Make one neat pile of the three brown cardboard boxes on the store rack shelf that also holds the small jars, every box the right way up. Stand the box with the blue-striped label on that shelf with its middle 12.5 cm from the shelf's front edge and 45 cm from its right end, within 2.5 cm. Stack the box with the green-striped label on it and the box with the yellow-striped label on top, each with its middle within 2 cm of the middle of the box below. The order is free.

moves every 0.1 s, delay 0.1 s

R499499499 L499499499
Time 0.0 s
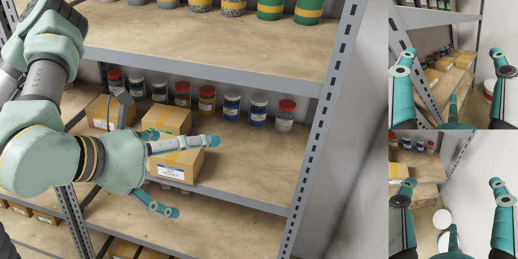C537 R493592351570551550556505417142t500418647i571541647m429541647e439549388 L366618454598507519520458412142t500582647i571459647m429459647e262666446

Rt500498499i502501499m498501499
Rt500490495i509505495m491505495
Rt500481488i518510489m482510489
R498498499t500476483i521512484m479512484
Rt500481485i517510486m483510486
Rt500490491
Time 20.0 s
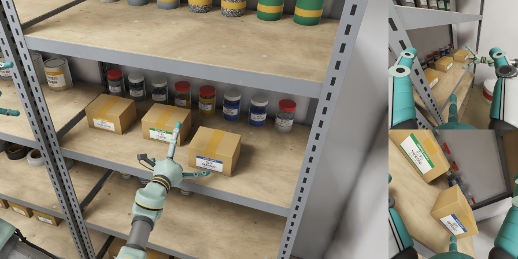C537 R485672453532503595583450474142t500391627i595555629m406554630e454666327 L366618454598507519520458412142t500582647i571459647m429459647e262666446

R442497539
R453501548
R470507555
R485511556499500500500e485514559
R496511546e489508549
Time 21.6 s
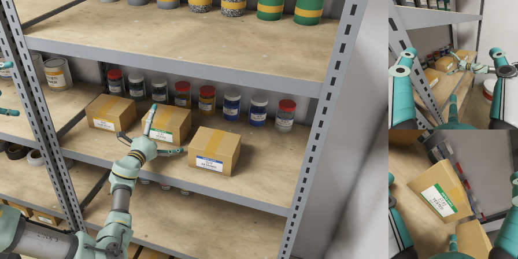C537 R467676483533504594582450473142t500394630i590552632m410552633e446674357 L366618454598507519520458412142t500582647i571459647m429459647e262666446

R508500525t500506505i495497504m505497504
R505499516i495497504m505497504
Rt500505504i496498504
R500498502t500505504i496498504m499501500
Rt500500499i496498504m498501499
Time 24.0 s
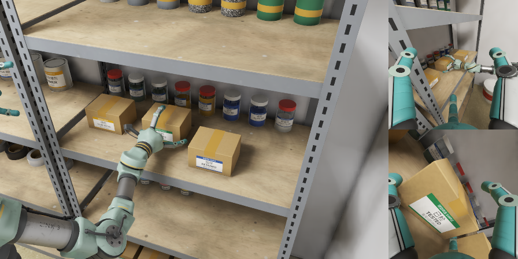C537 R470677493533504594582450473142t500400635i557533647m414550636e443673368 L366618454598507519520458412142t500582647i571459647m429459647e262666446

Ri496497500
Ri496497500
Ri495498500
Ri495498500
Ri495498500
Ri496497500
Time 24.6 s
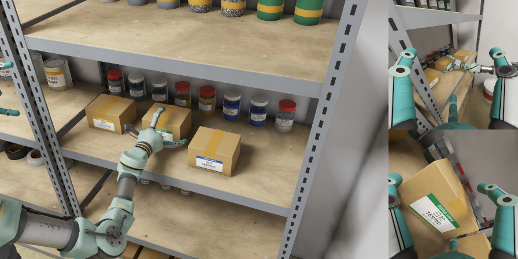C537 R470677493533504594582450473142t500400635i551529647m414550636e443673368 L366618454598507519520458412142t500582647i571459647m429459647e262666446

Ri496497500
Ri496497500
Ri495498500
Ri495498500
Ri496498500
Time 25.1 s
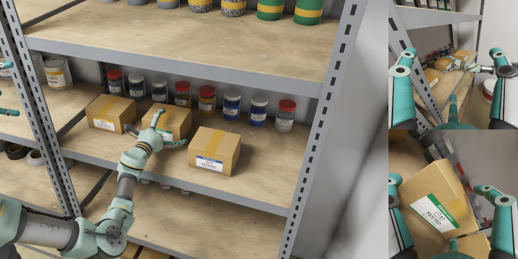C537 R470677493533504594582450473142t500400635i545526647m414550636e443673368 L366618454598507519520458412142t500582647i571459647m429459647e262666446

Ri496497500
Ri496497500
Ri496497500
Ri496498500
Ri496498500
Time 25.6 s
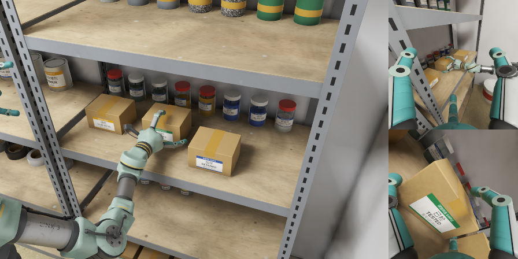C537 R470677493533504594582450473142t500400635i539522647m414550636e443673368 L366618454598507519520458412142t500582647i571459647m429459647e262666446

Ri496498500
Ri496498500
Ri496498500
Ri496497500
Ri496497500
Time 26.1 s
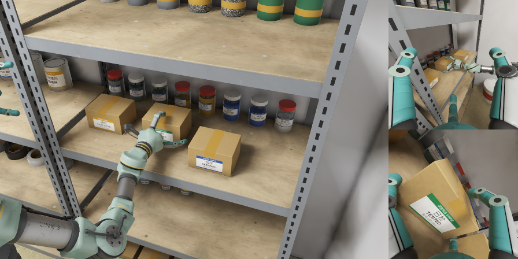C537 R470677493533504594582450473142t500400635i533519647m414550636e443673368 L366618454598507519520458412142t500582647i571459647m429459647e262666446

Ri496497500
Ri496498500
Ri495498500
Ri495498500
Ri496498500
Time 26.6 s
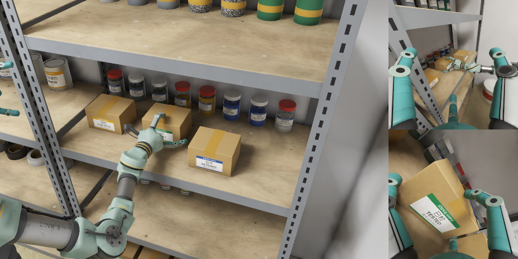C537 R470677493533504594582450473139t500400635i528516647m414550636e443673368 L366618454598507519520458412142t500582647i571459647m429459647e262666446

Ri496497500
Rt500503503i500499500m502499502
Rt500533515i488493495m515491509
Rt500544515i476486487m529483512
Rt500549512i467481478m540476513
Rt500542509i467477477m540472513
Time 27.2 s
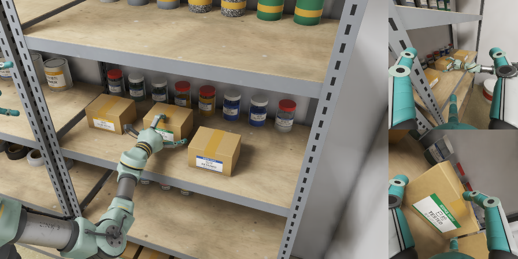C537 R470677493533504594582450473131t500407640i524515647m416551636e443673367 L366618454598507519520458412142t500582647i571459647m429459647e262666446

Rt500538508m536473513
hold
hold
R499492498t500536508m536473513
R499485496
R499472492e519484494
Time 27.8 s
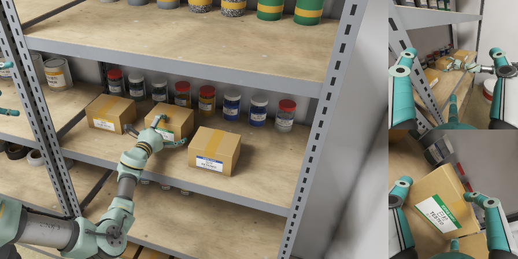C537 R470677493533504594582450473125t500413642i522517647m419552637e444673367 L366618454598507519520458412142t500582647i571459647m429459647e262666446

R500459486t500535508i468477478m537473513e527477489
R503448479501499500500e533470483
R508442473e535466478
R516443467502499499500t500534508m538473513e535464472
R524448462e533463467
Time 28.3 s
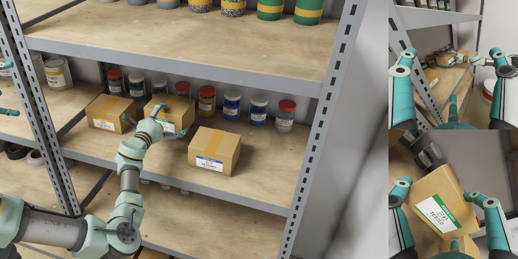C537 R472660487533504594583450474125t500412642i522517647m419551637e454664362 L366618454598507519520458412142t500582647i571459647m429459647e262666446

R532458458e530464462
R539466456502499499500t501533508i469477479m539473513e525466458
R544478455e519471457
R548487455502499499500t501532508m540473513e513477459
R551496456502500499500e506486462
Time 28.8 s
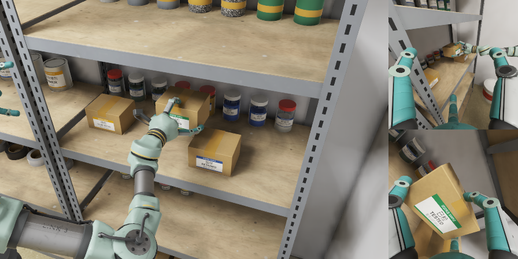C537 R487647471532502595583450474125t500412642i522517647m420551637e466650346 L366618454598507519520458412142t500582647i571459647m429459647e262666446

R552503459t501531508i468478479m541473513e501494469
R550510464e497502478
R545513470e495507487
R534513478e495510494
R523509486501500499500e495510500
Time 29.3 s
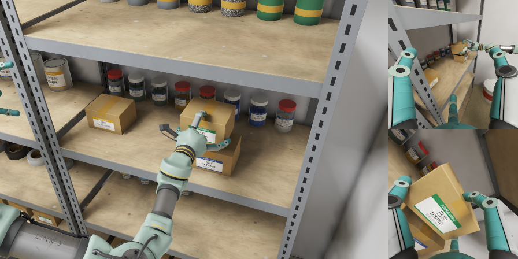C537 R507650456531501595582450474125t500411642i522517647m420551637e467646333 L366618454598507519520458412142t500582647i571459647m429459647e262666446

R512505492t501532508i469479480m542473513e497507502
hold
hold
hold
hold
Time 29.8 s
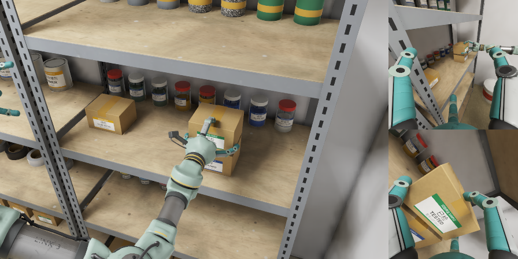C537 R512652454531501595582450473125t500411642i522517648m421552637e466648332 L366618454598507519520458412142t500582647i571459647m429459647e262666446

Rt501532508i468480480m542472513
hold
hold
R497496499t501532508m543471512
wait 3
Rt501532508i468482480
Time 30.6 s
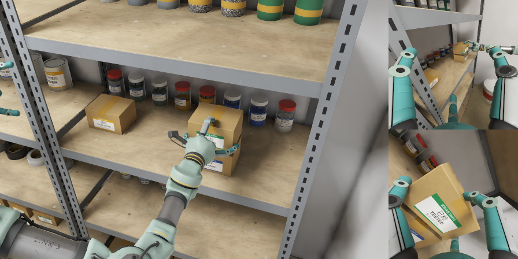C537 R511652454531501595582450473124t500411641i523516648m422551638e466648332 L366618454598507519520458412142t500582647i571459647m429459647e262666446

R498497499501500500500t501532508m543471512
Rt501532508
R498498499t501532508m543470512
R499501499t501532508
R499504499t501532508
R499506499501500500500t501532508i467482480
R498505499t501532508
R498503499t501532508
